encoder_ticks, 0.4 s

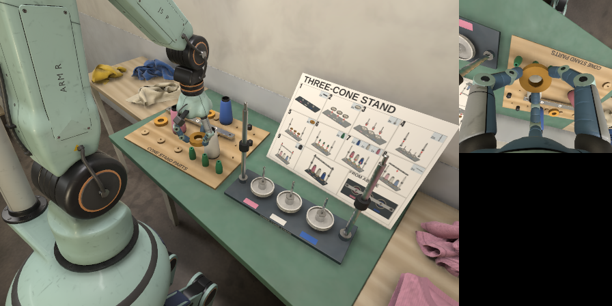R joints 0 -5 134 1 40 -76, 289 -1 934, 1 1 -100, 26 97 1, 49, tips 0 -32 146, 28 16 146, -29 17 146. Torso joints 210. Base. Camera -157 -409 1397, 62 42 -66, 55 -84 -1
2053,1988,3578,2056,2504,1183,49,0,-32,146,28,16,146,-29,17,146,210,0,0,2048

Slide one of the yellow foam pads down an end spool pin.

2265,1941,3662,2113,2478,1024,35,0,-23,143,15,9,141,-16,9,141,210,0,0,2048
